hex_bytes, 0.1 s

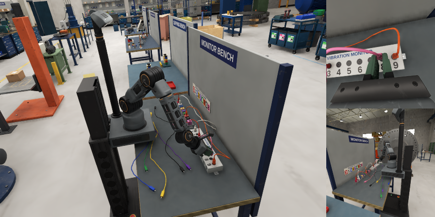R 187 760 835, 70 70 13, 18 0 -98, 13. Base. Camera 853, -4 49 87, 100 8 0

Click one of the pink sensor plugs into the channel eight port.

7CF8038287FF80E7FEFFF800800800
